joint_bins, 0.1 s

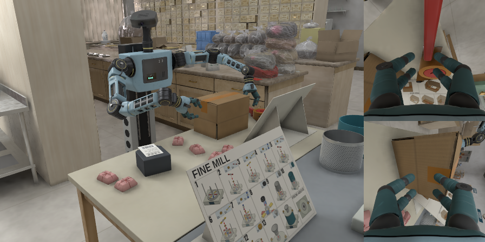R joints 37 29 -24 89 -88 81 123, 529 -74 958, 6 87 -50, 3 50 87, 35, tips 19 -26 131, 19 26 131, -19 26 131, -19 -26 131. L joints 106 79 -122 84 -68 55 55, 515 454 878, 33 -27 -90, 52 85 -6, 36, tips 19 26 131, 19 -26 131, -19 -26 131, -19 27 131. Torso joints 665. Base. Camera 1529 -1102 1396, -69 64 -33, 69 73 -3

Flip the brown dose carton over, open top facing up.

128 128 128 128 128 128 128 82 128 128 128 128 128 128 128 128 128 128 128 128 121 112 134 107 156 147 132 82 128 128 128 128 128 128 128 128 128 128 128 128 128 128 128 128
